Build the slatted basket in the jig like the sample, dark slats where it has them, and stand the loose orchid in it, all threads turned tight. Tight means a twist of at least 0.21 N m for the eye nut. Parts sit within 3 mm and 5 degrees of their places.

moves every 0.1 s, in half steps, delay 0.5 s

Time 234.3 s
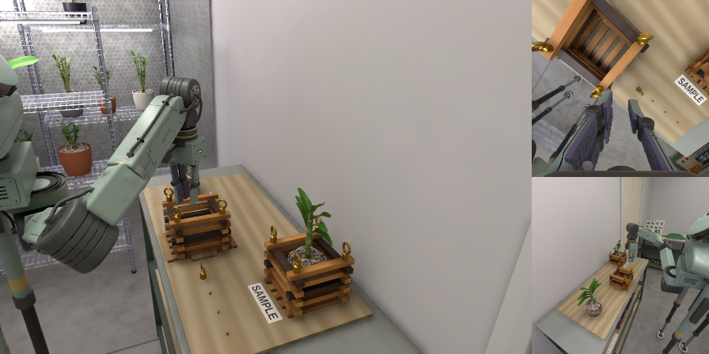C524 R454608448500600500593500463022e422588375

R504544495e493510491
R500522500e500510496
R500508500e499504497
Re498498499
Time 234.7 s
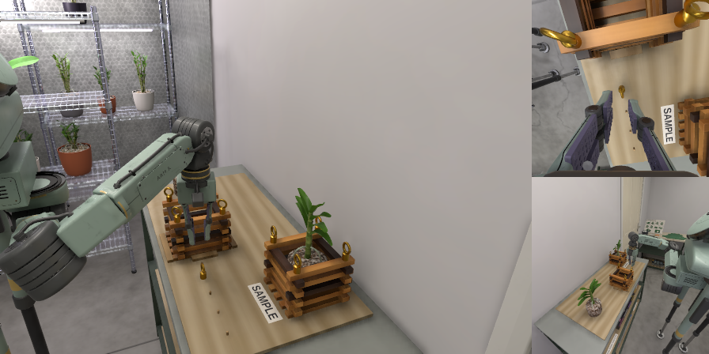C524 R461627437500600500597500526022e412593366

hold
R500502500
R500512500
R500524500
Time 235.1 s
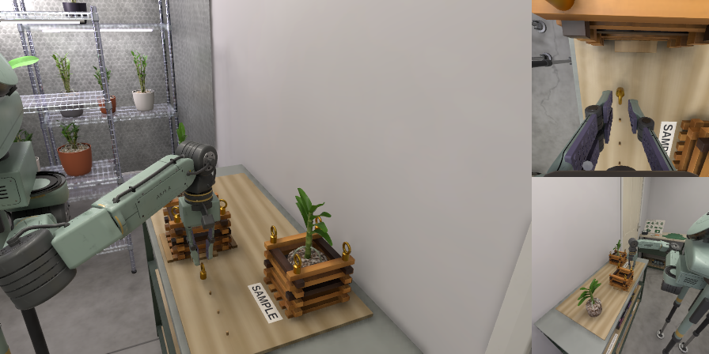C524 R461638436500600500592500540022e410594364

R500532500502498501500
R498534499
R498528499500500500500
R500520500e497502497
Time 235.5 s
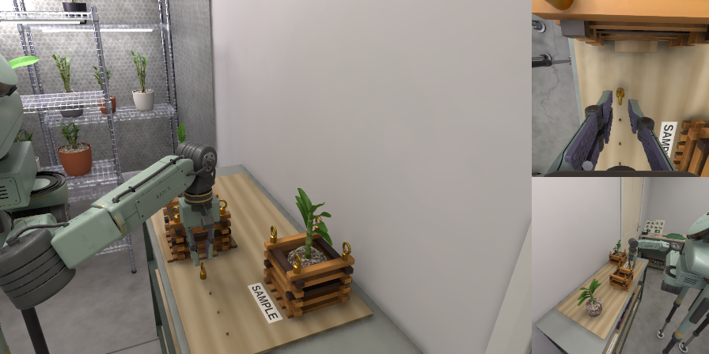C524 R461638436500600499592500540022e410594364

hold
R500504500
hold
hold
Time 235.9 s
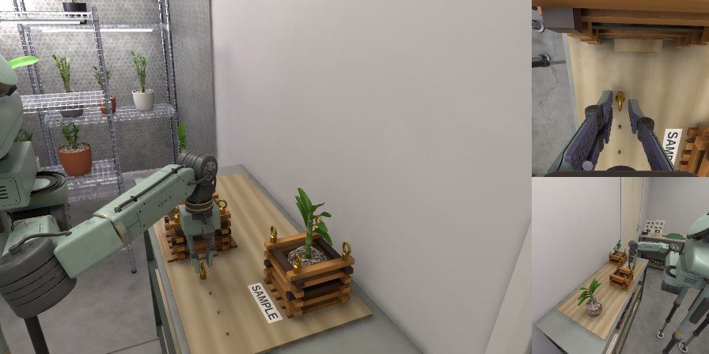C524 R461644436500600500591500540022e410598363

R500498500500500500478
hold
hold
hold
hold
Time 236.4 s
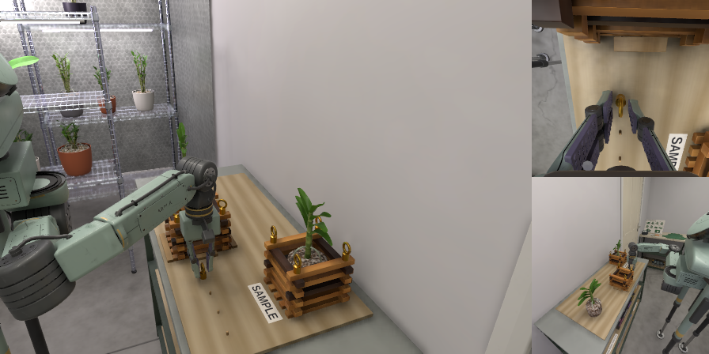C524 R461646436500600500592500540022e410598363

hold
hold
hold
R500498500
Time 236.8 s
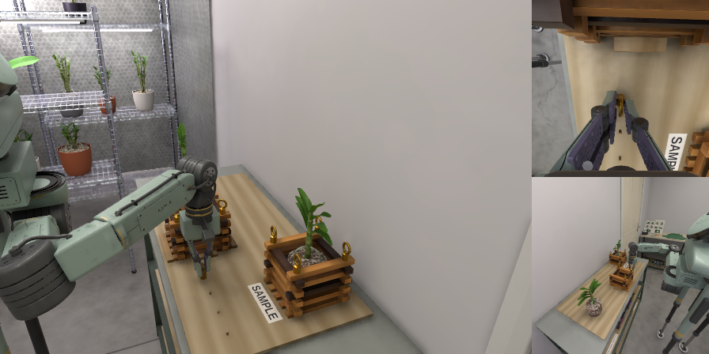C524 R461646436500600500592500540007e410598363

R500480500
R499456502500494500500
R500424511500468500500e511474515
R499404521500442500500e523472524
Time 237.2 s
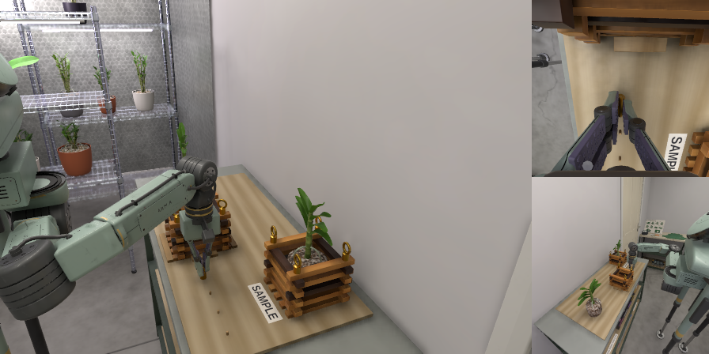C524 R461646436500600500592500540005e410598363

R499400538500420500500e525450535
R497406552500408500500e534448545
R497418570500404500500e554464554
R497432582500404500500e571486563
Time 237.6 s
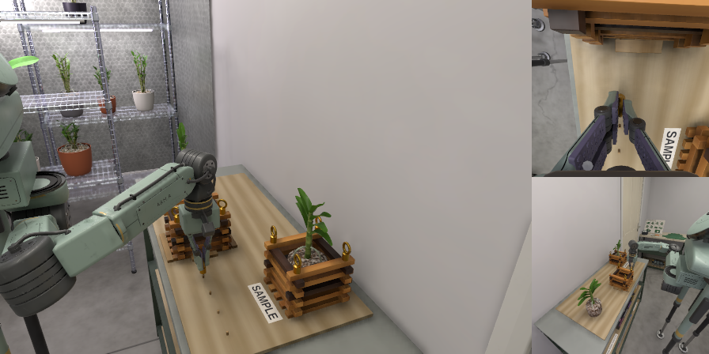C524 R461640436500600500590500543005e410597363

R498446591500404500500e578494572
R497454599500404500500e567480578
R498464604500404500500e555470582
R497474606500404500500e557482588
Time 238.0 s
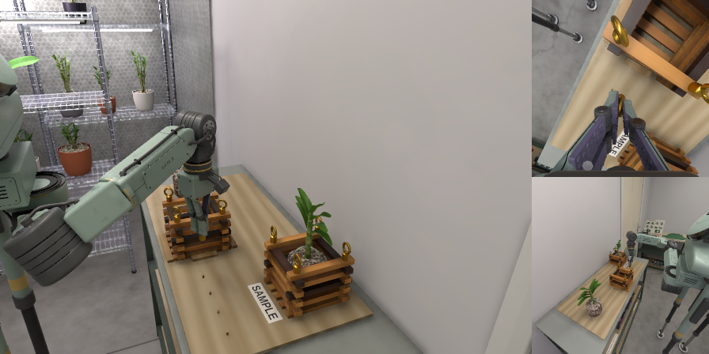C524 R461620444500600500552500586005e415588370

R496484607502404501500e562502591
R496492607502406501500e562512598
R496500601500428500500e549510591
R496506586501454498500e534506575
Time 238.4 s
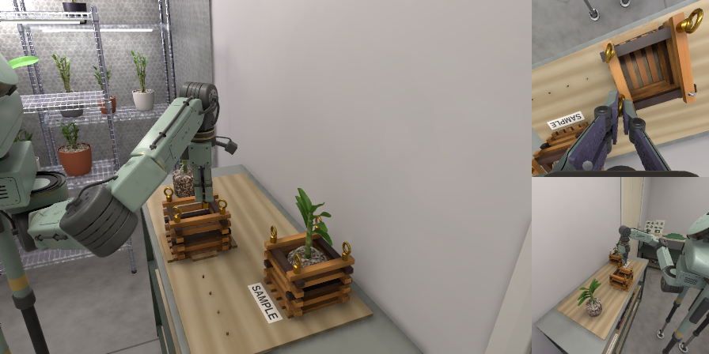C524 R460609463500600500487500599005e429585384

R499508555503478499500
R500508523
hold
hold
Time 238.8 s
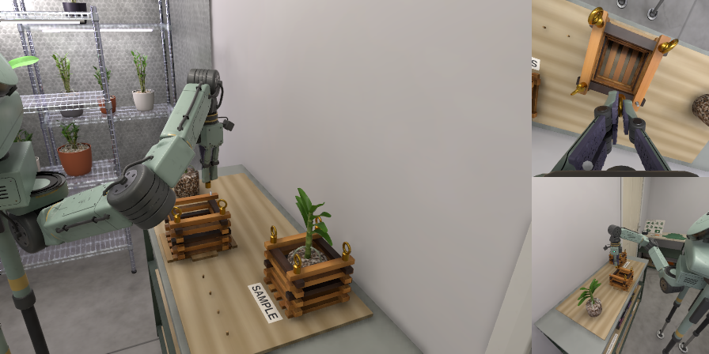C524 R460606485499600500428500570005e442583403

R500500500
hold
R500502500
R500508500
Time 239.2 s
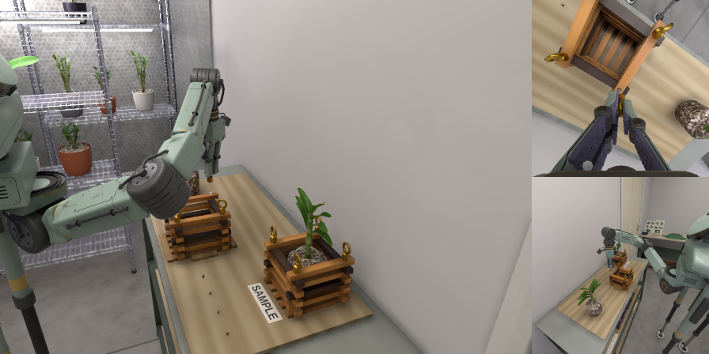C524 R459607495500600500419500558005e447584414

R501518498
R501526498
R500528500
R500524500e501506496
R500518500
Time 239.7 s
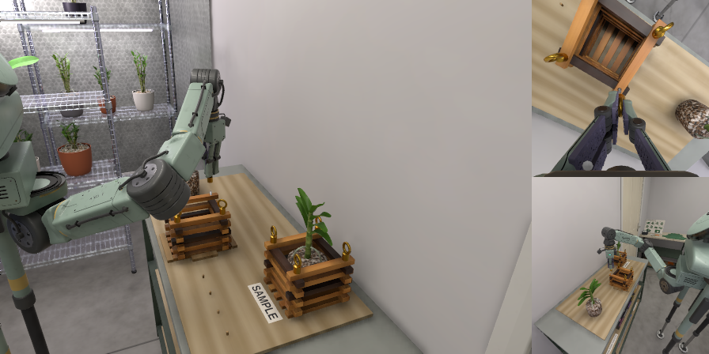C524 R459608495500600500419500559005e447584414

R500512500
R500510500
R500512500
R500514500500506500500
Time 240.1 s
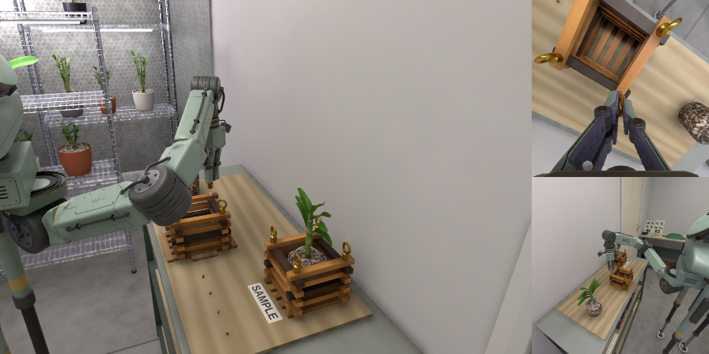C524 R459613495500600500419500559005e447587413

R500510500500530500500
R500502500500562500500e486474493
R500502500500594500500
R498502499500614500500e473452488
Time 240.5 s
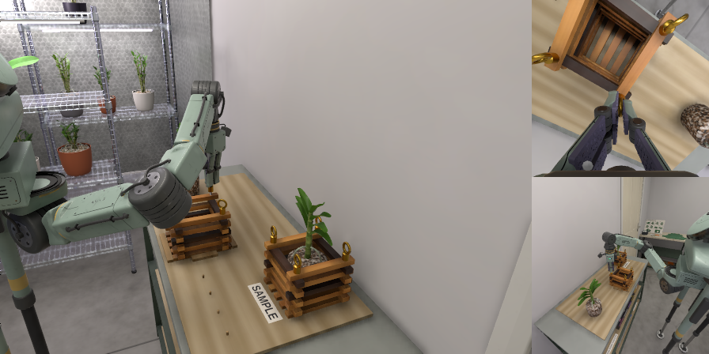C524 R459615495500600500419500559005e448588412

R498502499500622500500
R498502499500624500500e483474494
R498502499500624500500e496496499
R497502501500624500500e501500498
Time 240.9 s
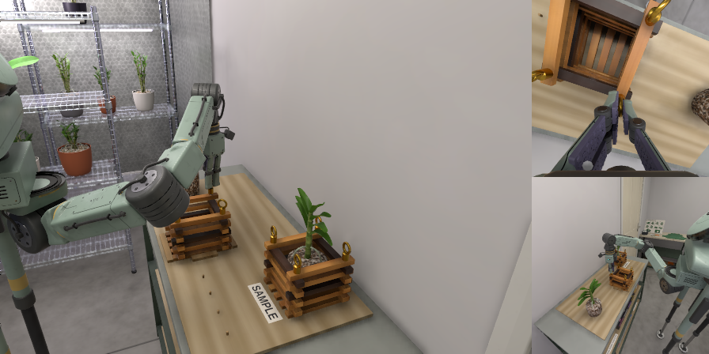C524 R459617495500600500439500580005e447586411

R497502501500626500500e501500498
R497502501502622501500e504506501
R497502501502624501500e498498499
R497502501500624500500e498498499
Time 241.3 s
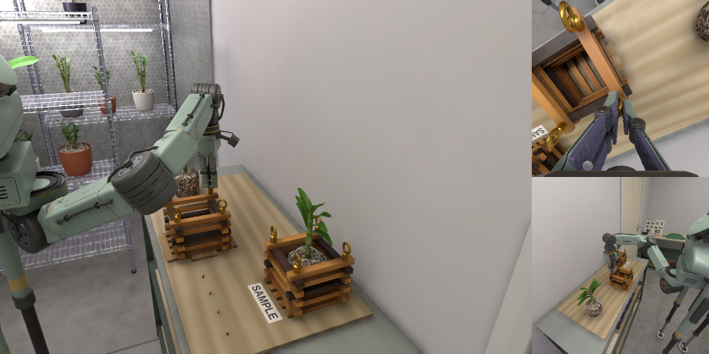C524 R459617495500600500520500598005e442579409

R499502504500624500500e502504501
R499502504502624501500e502504501
R499502504502626501500e501502498
R499502502500626500500e504508500
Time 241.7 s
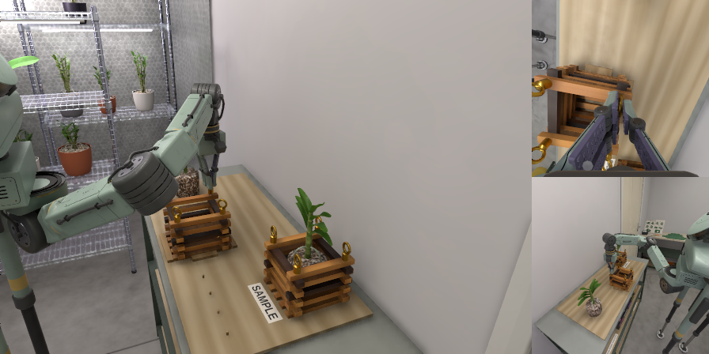C524 R459617495500600500588500547005e442579409

R499502502500622500500e500500500
R501502503501622498500e498498499
R501502503501626498500e502502501
R501502503500626500500e504504501
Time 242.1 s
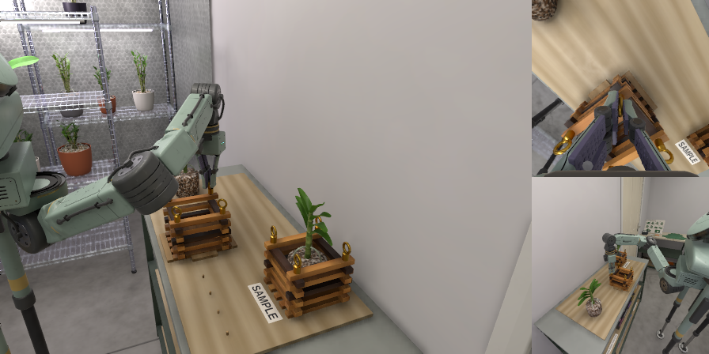C524 R459617495500600500592500461005e442579409

R501502503500626500500e502500501
R501502503500626500500e500500500
R501502503500624500500e498498499
R502502501500622500500e500502500
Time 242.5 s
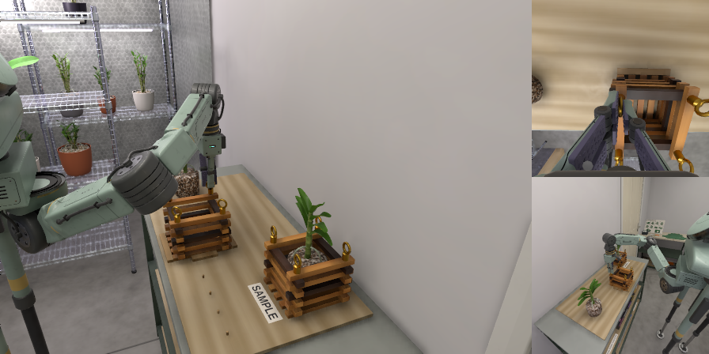C524 R459617495500600500531500405005e442578409

R502502501500612500500
R502504501500594500500
R502502501500560500500
hold
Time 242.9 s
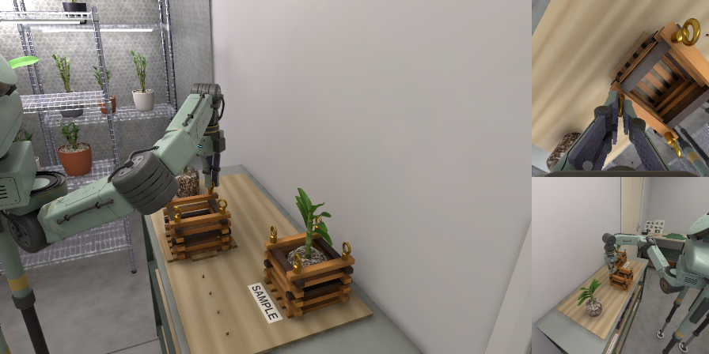C524 R459617495500600500445500416005e442579409

hold
hold
R502504501500498500530
R500504500500494500500
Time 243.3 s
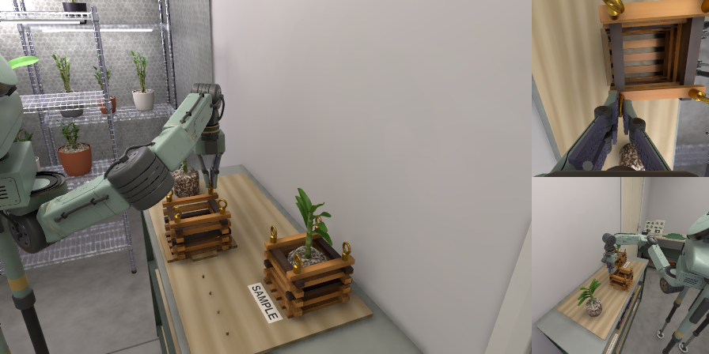C524 R459617495500600500403500474005e441576409

R500502500500480500500
R500500500500464500500
R500498500500438500500
R500500500500414500500
R499500502500392500500e526542510
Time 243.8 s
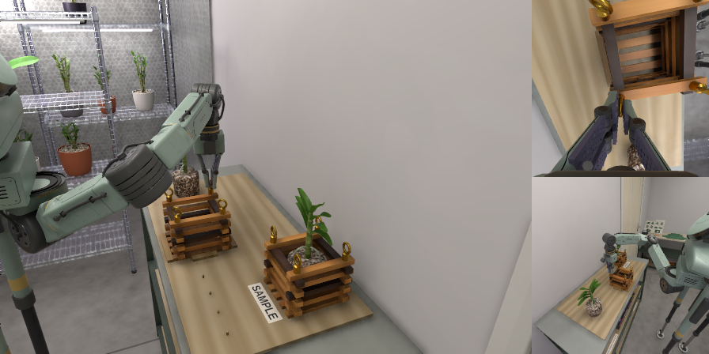C524 R459617495500600500402500478005e440575409

R499500502498382499500
R500500500498378499500e514524507
R500500500500376500500e507514505
R500500500500374500500e499500497
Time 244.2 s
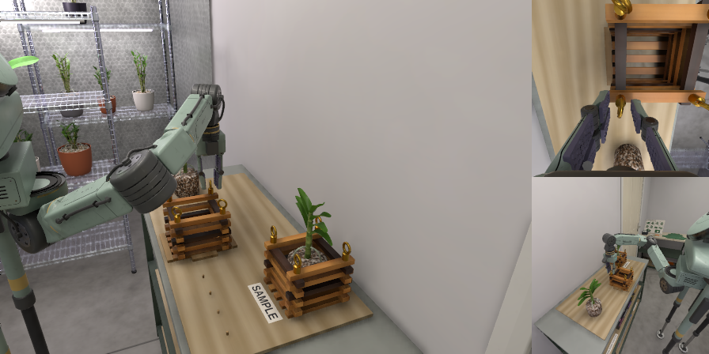C524 R459617495500600500411500455034e442579409

R500500500500374500500e501502503
R500500500500374500500e500500500
R498500499500376500500e497494497
R498500499500374500500e498496499
